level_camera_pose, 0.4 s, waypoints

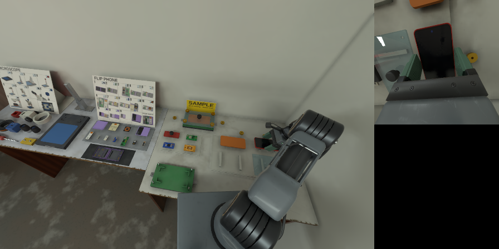R 465 721 458, -45 89 8, 19 0 98, 72. Base. Camera 1583, 0 77 64, 100 0 0
R616680365455589508519500598072 B500500500

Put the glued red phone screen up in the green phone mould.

R595670361455589508518501598061
